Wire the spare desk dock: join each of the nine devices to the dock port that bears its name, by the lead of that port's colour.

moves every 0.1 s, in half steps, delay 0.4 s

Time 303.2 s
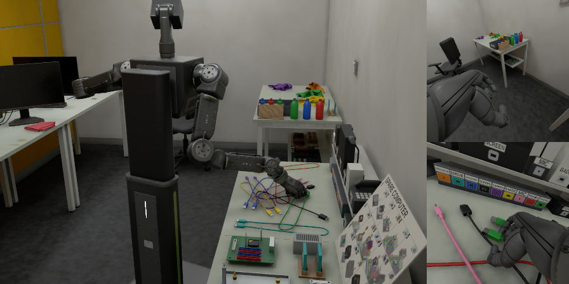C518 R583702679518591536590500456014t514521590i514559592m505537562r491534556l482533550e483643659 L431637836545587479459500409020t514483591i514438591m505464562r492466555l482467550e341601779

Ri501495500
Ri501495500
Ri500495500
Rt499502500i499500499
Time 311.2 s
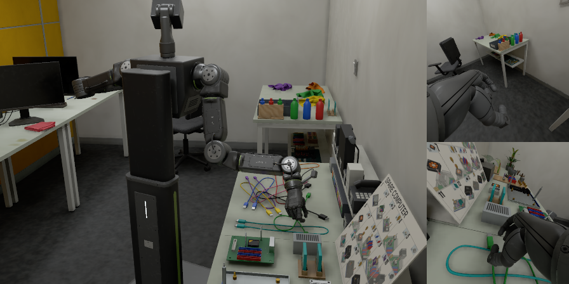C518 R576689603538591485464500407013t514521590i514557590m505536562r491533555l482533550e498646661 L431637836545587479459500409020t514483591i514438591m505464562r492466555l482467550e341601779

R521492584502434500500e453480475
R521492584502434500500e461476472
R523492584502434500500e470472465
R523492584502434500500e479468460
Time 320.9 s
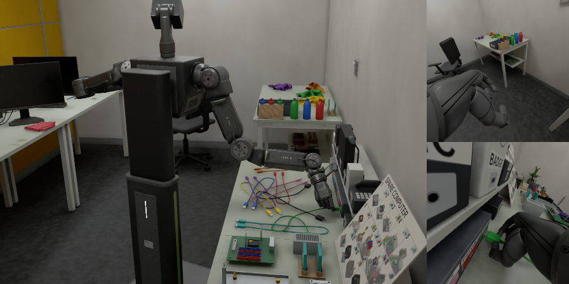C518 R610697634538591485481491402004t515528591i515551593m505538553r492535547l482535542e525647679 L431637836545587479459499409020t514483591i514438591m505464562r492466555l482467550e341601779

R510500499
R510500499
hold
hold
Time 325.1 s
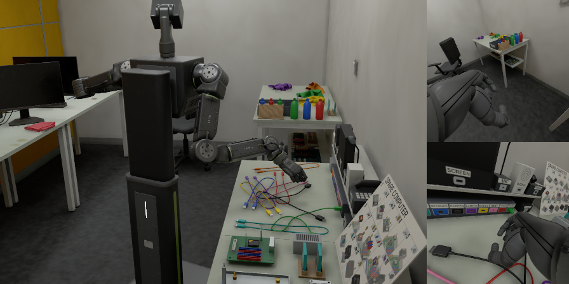C518 R583684686531591526572495431009t515524590i514555591m505536562r492534555l482533550e487640654 L431637836545587479459499409020t514483591i514438591m505464562r492466555l482467550e341601779

R467500618502436504500e562488481
R468508612502442504500
R469532598502456504500
R473552582502470502500
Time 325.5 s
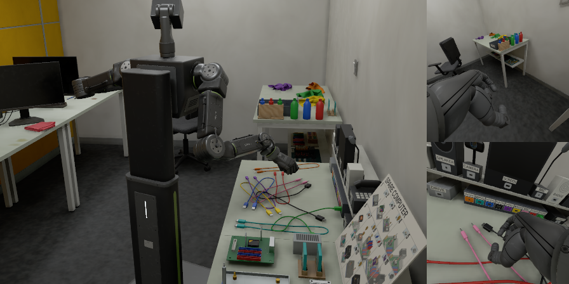C518 R577684706517592536592498461009t515524590i514555591m505536562r492534555l482533550e494635646 L431637836545587479459500409020t514483591i514438591m505464562r492466555l482467550e341601779

R476560559500484502500
R482552540500492500500
R490532521
R495516509
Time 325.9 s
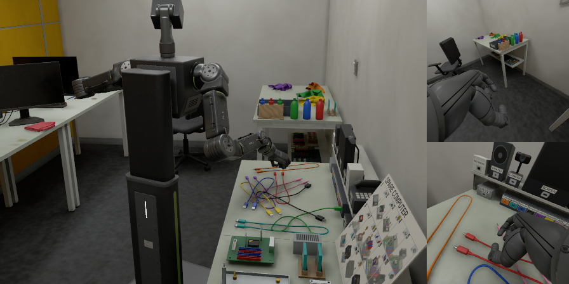C518 R571689724505591540599500489009t515524590i514555591m505536562r492534555l482533550e502637648 L431637836545587479459499409020t514483591i514438591m505464562r492466555l482467550e341601779

hold
hold
hold
R502510518t500497500i500502500
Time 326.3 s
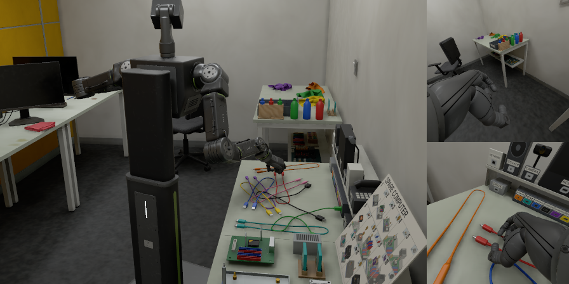C518 R568696730503592540600500492009t515524590i514555591m505536562r492534555l482533550e501641653 L431637836545587479459499409020t514483591i514438591m505464562r492466555l482467550e341601779

R502520534500502500500
R502528534
R500528520
R495520507
R488512499
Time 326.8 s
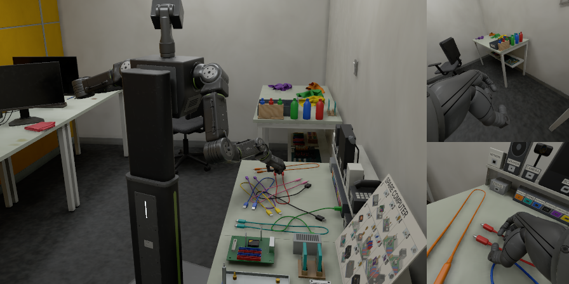C518 R568697731503591540600500492010t515523590i514556591m505536562r492534555l482533550e501643655 L431637836545587479459500409020t514483591i514438591m505464562r492466555l482467550e341601779

R488514497e494500501
R492520499e498502502
R498520498i499501501
hold
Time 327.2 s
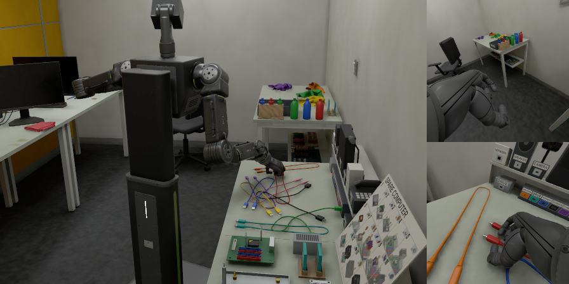C518 R568701735504591540600500492013t514522590i515557591m505536563r492534555l482533550e500645659 L431637836545587479459499409020t514483591i514438591m505464562r492466555l482467550e341601779

hold
Rt499500501i499502501
hold
Rt500502501i500498501
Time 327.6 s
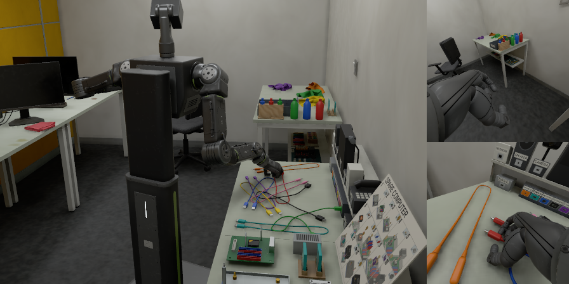C518 R566703735504591540600499492012t515522590i514556591m505536563r492534555l482533550e499645659 L430637836545587479459500409020t514483591i514438591m505464562r492466555l482467550e341601779

Rt500505501i501496501
R504506498
Ri500495500
Ri500495500
Rt499502500i500495500
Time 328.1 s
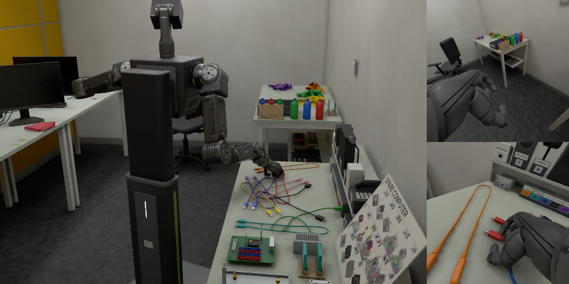C518 R566703735504591540600500492009t515524590i515554591m505536563r492534555l482533550e500645659 L430637836545587479459500409020t514483591i514438591m505464562r492466555l482467550e341601779

Rt499502500i501495500
Rt499503500i500497500
Rt500509496i502492495m500500499r500500499l500500499
Rt502519489i504483488m500500497r500500497l500500498
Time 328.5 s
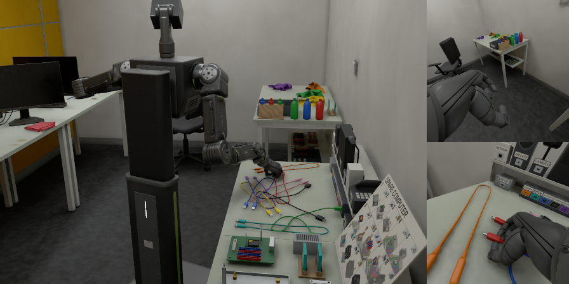C518 R566703735504591540600500492004t516526590i515550591m505536562r492534555l482533550e500645659 L430637836545587479459500409020t514483591i514438591m505464562r492466555l482467550e341601779

R502502498t503525482i506477480
R502490498m500500497l501500498
R502474500t503527481i506476479m500500497r500500498l501501498
R503454506t502525482i506476481r500500498
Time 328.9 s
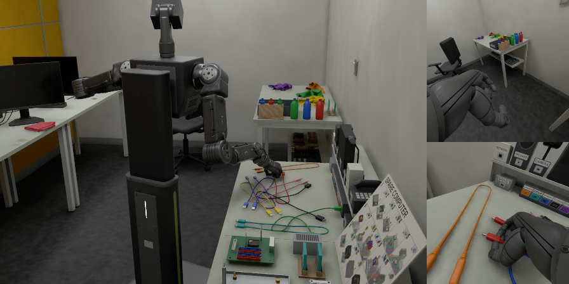C518 R566703735504591540600500492002t516528590i516548591m505537561r492534554l482533549e500645659 L430637836545587479459500409020t514483591i514438591m505464562r492466555l482467550e341601779

R504444522t501521486i505479485m500500497r500500498l500500498
R513454561t500516489i504482488r499500498l500500498
R521470600t499512492i503486491m500500497r499500498e539534580
R530484627500502500500r500500498l500500498e547540612
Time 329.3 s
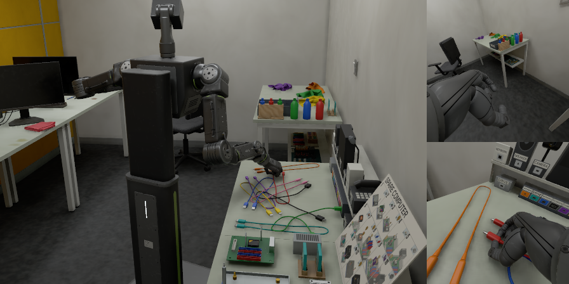C518 R567699736504592540600500491001t517529591i515549592m505537558r492534551l483534547e500644658 L431637836545587479459499409020t514483591i514438591m505464562r492466555l482467550e341601779

R532486625500506500500m500500498r500501498e543534618
R536470568500520500500t501516491i504484489m500501498l500501498
R536450498500534500500t501519489i504482487l500501499e510508537
R530438430502542500500t501518489r500501499e495498491
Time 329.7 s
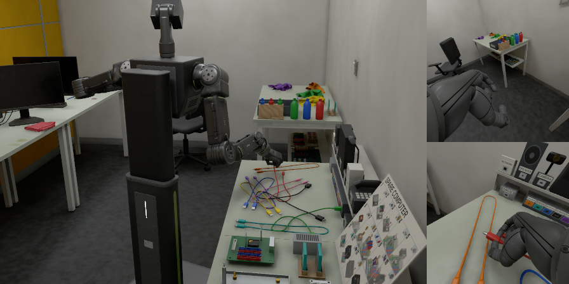C518 R570693751504592540600500491002t516528590i515548592m505537554r492534549l482534545e506649670 L431637836545587479459500409020t514483591i514438591m505464562r492466555l482467550e341601779

R526436394500544500500t501515492i503485490l500501499e484494466
R525440377500546500500t502517490i504483488e475492460
R524440373500546500500t502520487i504481485r500501499e467496472
R524440373500546500500t503522485i505479482e432508518
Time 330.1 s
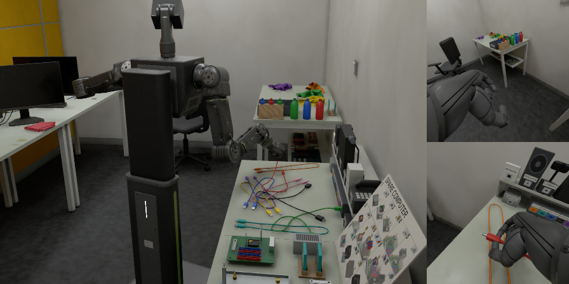C518 R577684753512591539596500471002t515528590i515548592m505538552r492535547l482535543e509652680 L431637836545587479459499409020t514483591i514438591m505464562r492466555l482467550e341601779

R522442371498546500500t503525483i506477480e405518571
R515456365498546500500t503527480i506476477l500500501e407514585
R507472360496544500500t503527480e429506566
R502488355496542500500
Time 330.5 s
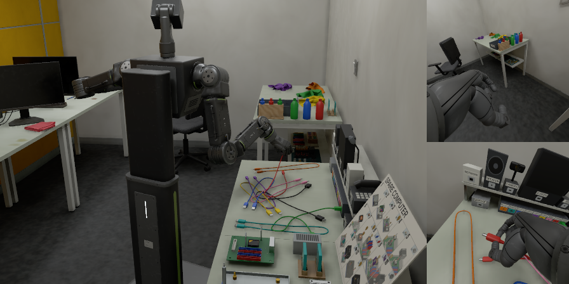C518 R582673731521591535584501446002t515528590i516548592m505538552r492536546l482535542e502651675 L431637836545587479459499409020t514483591i514438591m505464562r492466555l482467550e341601779

R498500353496540500500
R496508354498538500500e475490458
R494510354498538498500e482486446
R494510354498538498500e487484437
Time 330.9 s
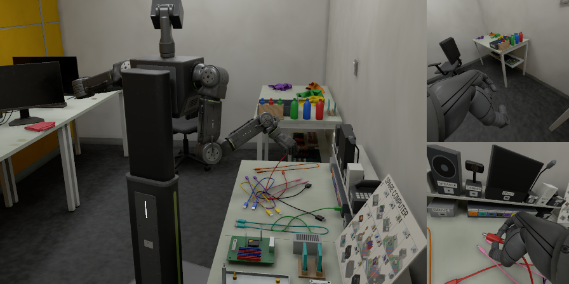C518 R583668710528592528569501428002t516528591i515548592m505538552r492536546l481535543e488653687 L431637836545587479459499409020t514483591i514438591m505464562r492466555l482467550e341601779

R494508356498538500500e491482437
R496508356498536500500e497480434
R496508358498536500500e500474428
R498512357498536500500e505474433
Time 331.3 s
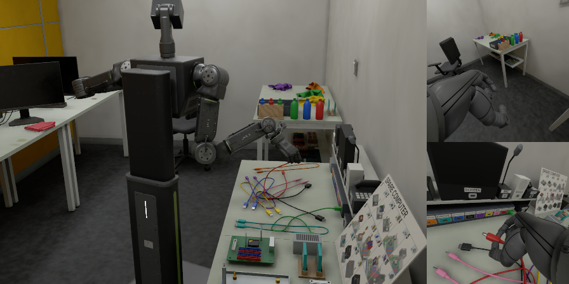C518 R583670684534592521551501414002t516528591i515548592m505538552r492536546l481535543e485651678 L431637836545587479459499409020t514483591i514438591m505464562r492466555l482467550e341601779

R498514359498536500500e510480449
R505522361498536500500e519488468
R511530364500536500500e530494477
R517540367500536500500e542496481
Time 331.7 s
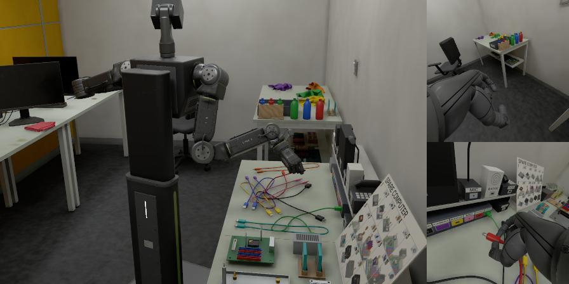C518 R582671658537592512530500405002t516528591i515548592m505538552r492536546l481535543e485647666 L431637836545587479459499409020t514483591i514438591m505464562r492466555l482467550e341601779

R522548371498536500500e552496482
R528552374498534500500
R537552379498530500500
R555554397
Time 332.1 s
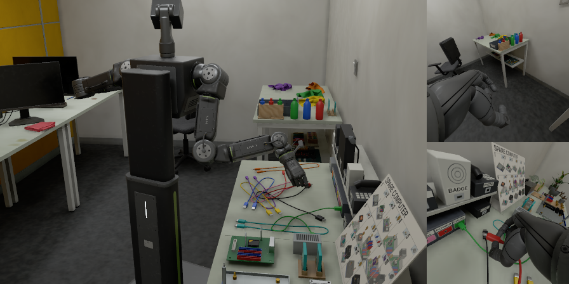C518 R584676633539592504508501400002t516528591i515548592m505538552r492536546l481535543e489645660 L431637836545587479459500409020t514483591i514438591m505464562r492466555l482467550e341601779

R570554420498508500500
R569556450498504500500
R557554473498504500500
R539550490498504500500
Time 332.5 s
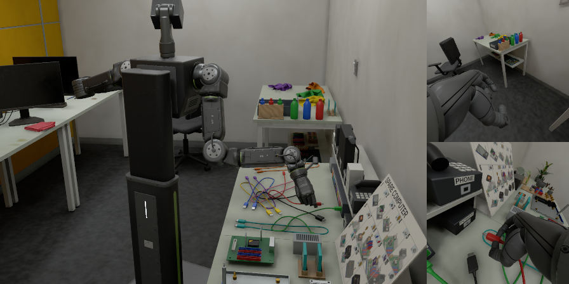C518 R590686611539592497490501400002t516528591i515548592m505538552r492536546l481535543e502643657 L431637836545587479459500409020t514483591i514438591m505464562r492466555l482467550e341601779

R526542497500504500500
R514528500500504500500
R508516501
Rt503525481i506476478
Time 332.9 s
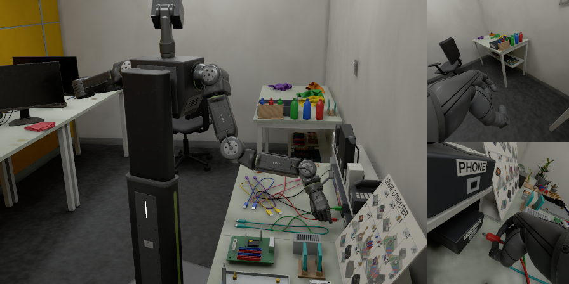C518 R601696604539592495487500401002t516528591i515548592m505538552r492536546l481535543e518641657 L431637836545587479459500409020t514483591i514438591m505464562r492466555l482467550e341601779

Rt503521486i505479483m500501499l500500499
Rt502517489i504483487m500501498r499501499
Rt501513493i503486491m500501499
Rt500513493
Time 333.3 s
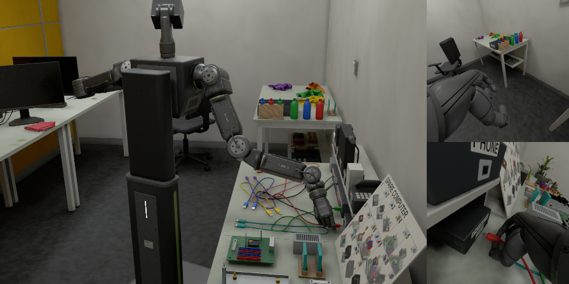C518 R603700604539592495485500401002t516528591i515548592m505538552r492536546l481535543e522640658 L431637836545587479459500409020t514483591i514438591m505464562r492466555l482467550e341601779

Rm500499501
Ri503487491r500499501
hold
R502500500500496498500
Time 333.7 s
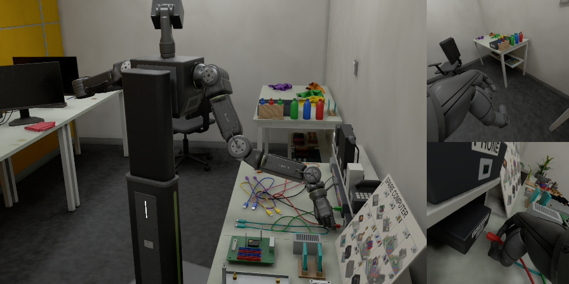C518 R603700604539592495485500401003t517528591i515548592m505539551r491537546l481535542e522640658 L431637836545587479459500409020t514483591i514438591m505464562r492466555l482467550e341601779

R504500500500494498500
R504500500500494498500
R504498498
R504498498
R506498497
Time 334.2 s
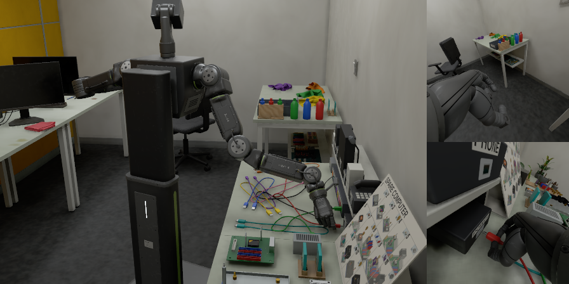C518 R603700604539592495487500401003t517527591i515547592m505538552r491536547l481535542e522640658 L431637836545587479459500409020t514483591i514438591m505464562r492466555l482467550e341601779

R506500499
R508500499
R508500499
R510498499t500515492i503486490m500500501l501500501
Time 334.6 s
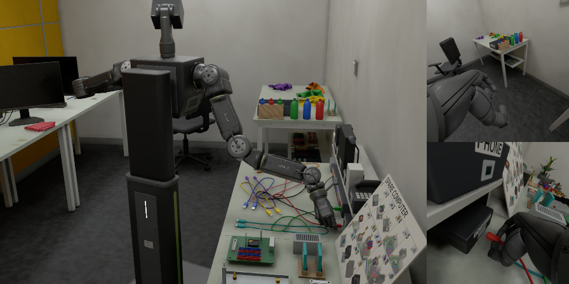C518 R604700604540592496489500401003t517527591i515547592m505538552r491536547l481535542e522640658 L431637836545587479459500409020t514483591i514438591m505464562r492466555l482467550e341601779

Rt501518489i504484488
Rt501520487i504481485
R504500500t502523485i505479483
Rt503525482i506478480
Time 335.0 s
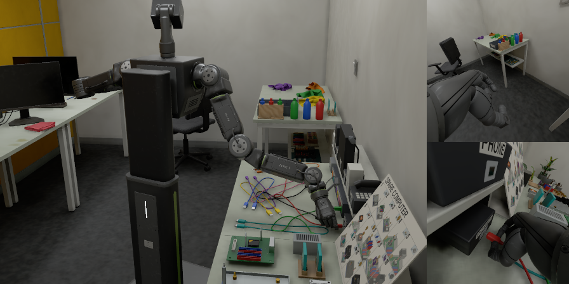C518 R605700604540592496489500401003t516527591i515547592m505538552r491536547l481535542e524639658 L431637836545587479459500409020t514483591i514438591m505464562r492466555l482467550e341601779

Rt503527479i506476477
Ri506476478
hold
hold
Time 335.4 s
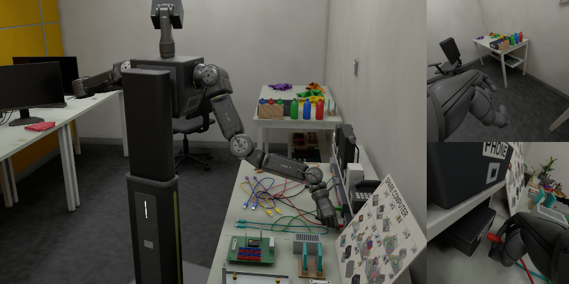C518 R606700604540592496489500401002t515528591i515547592m505538553r491536547l482535543e524639658 L431637836545587479459500409020t514483591i514438591m505464562r492466555l482467550e341601779

hold
hold
R506500499
R510500499
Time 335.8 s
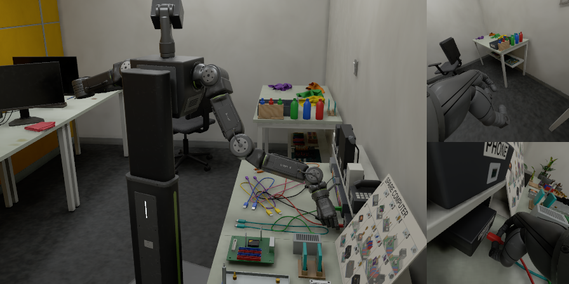C518 R606700604540592496489500401002t515528591i515548592m505538553r491536547l482535543e524639658 L431637836545587479459500409020t514483591i514438591m505464562r492466555l482467550e341601779

R512498499
R516498498
R518498498
R520498500
hold
R512498503
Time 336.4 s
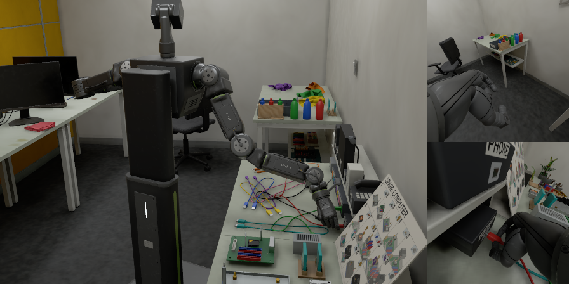C518 R606700604540592496489500401002t515528591i515548592m505538553r491536547l482535543e525638658 L431637836545587479459500409020t514483591i514438591m505464562r492466555l482467550e341601779

R512498501
R512500497
hold
hold
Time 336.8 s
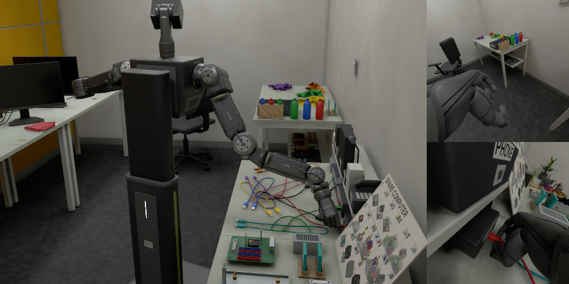C518 R608700604539592496488500401002t514529591i515548592m505538553r491536547l482535543e527638658 L430637836545587479459500409020t514483591i514438591m505464562r492466555l482467550e341601779

hold
hold
R506500497t503515491i503485490
R502500500t500501500i500499500
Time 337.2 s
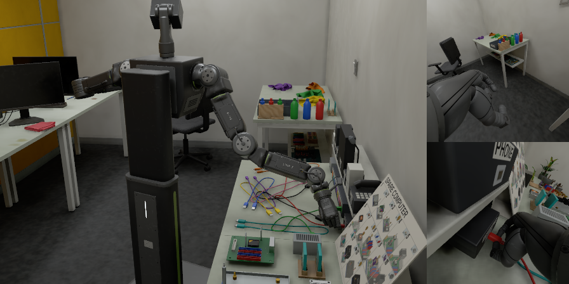C518 R608700604540592496488500401002t514529591i515548592m505538553r491536547l482535543e527637658 L430637836546586479459500409020t514483591i514438591m505464562r492466555l482467550e341601779

R502500500t500499500i500501500
Rt500498500i500502500
Rt500498500i500502500
R498498500t500497500i499502500
R488486501t500496500i499504500
R474474503500498500500t500497500e456510487
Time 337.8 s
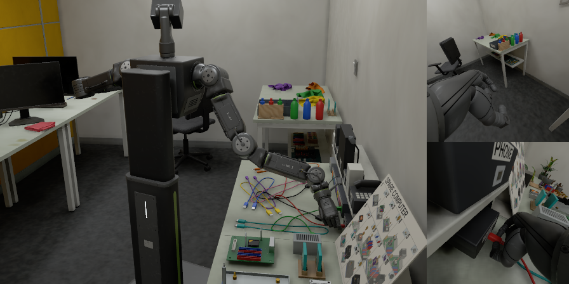C518 R608700604540592496489500401004t514527591i515550593m505538553r491536547l482535543e526638658 L431637836545587479459500409020t514483591i514438591m505464562r492466555l482467550e341601779

R455464507500494500500t501500500i500501499m500499504r500500503l500500502
R436456517500488500500m500498506r500499503l500498504
R424450543500480498500t501502500m500499507r500498506l501498505
R422444573500472498500m500500505r500499503l500499503
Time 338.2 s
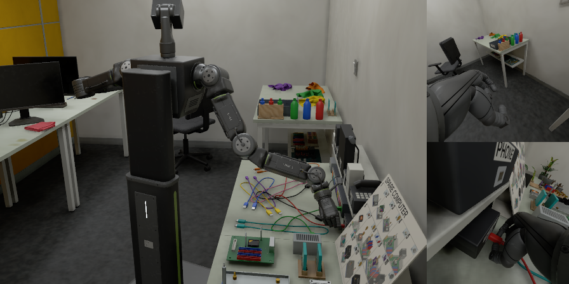C518 R606698604540592496489500401010t513523591i514554592m505538553r491536547l482535543e523639657 L431637836545587479459499409020t514483591i514438591m505464562r492466555l482467550e341601779

R435446602500468498500m500501503r500501503l500500502e382512507
R451450620502464498500m500500502r500500502l500500501e401504511
R464454629502462498500l501500501e417500515
R466456633502462498500m500500501e427498516
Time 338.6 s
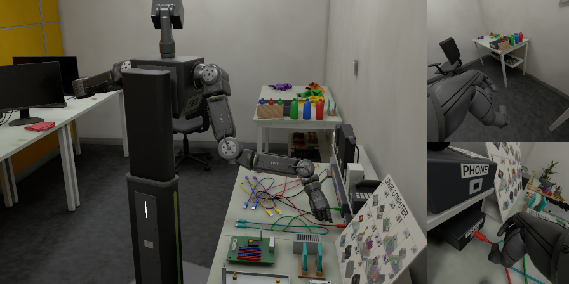C518 R594689611541591499500500400007t515525591i515553592m505536560r491534552l482533548e504643656 L431637836545587479459500409020t514483591i514438591m505464562r492466555l482467550e341601779

R468456632502462498500r500500501l500500501e435486495
R468456630502462498500r500500501e444470470
R468458626504464498500e459460454
R471462616504466498500r500499501e474456449
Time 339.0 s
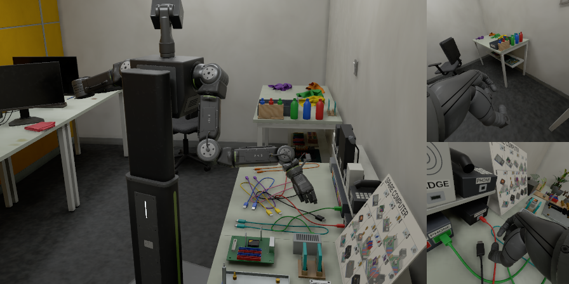C518 R587681630541591507519499402007t515525591i515553592m505536562r491534554l482533549e487643658 L431637836545587479459500409020t514483591i514438591m505464562r492466555l482467550e341601779

R476472591504472500500e486466461
R485480566502480500500e494480479
R494490537502488500500e497492492
R498496516
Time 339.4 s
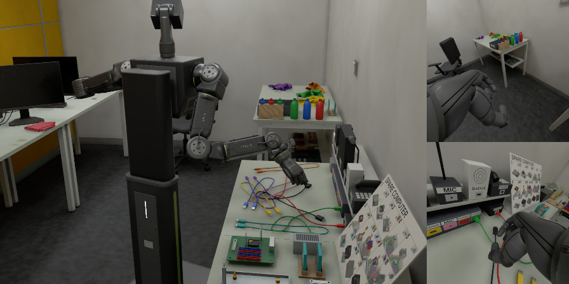C518 R581673653540590516540499408007t515525591i515553592m505536562r491534555l481533549e479638652 L431637836545587479459500409020t514483591i514438591m505464562r492466555l482467550e341601779

hold
hold
R502500498
hold
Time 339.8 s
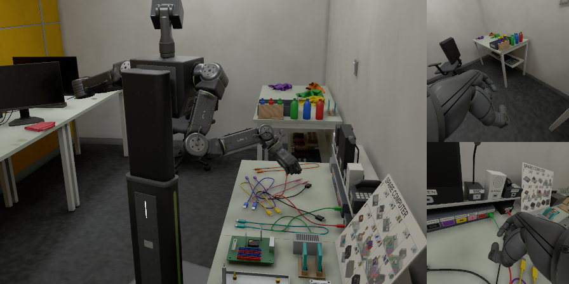C518 R578669665538590521550499413007t515525591i515553592m505536562r491534556l481533549e478635650 L431637836545587479459500409020t514483591i514438591m505464562r492466555l482467550e341601779

hold
B503501500
B513504500
B526509500
B539514499
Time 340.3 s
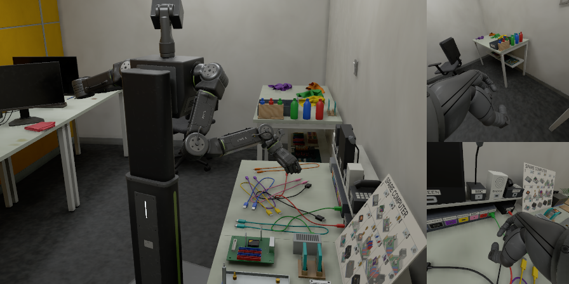C518 R578669665538590522550500414007t515525591i515553592m505536562r491534556l481533549e478635650 L431637836545587479459500409020t514483591i514438591m505464562r492466555l482467550e341601779

B549518499
B555520499
B557520499
B554519499
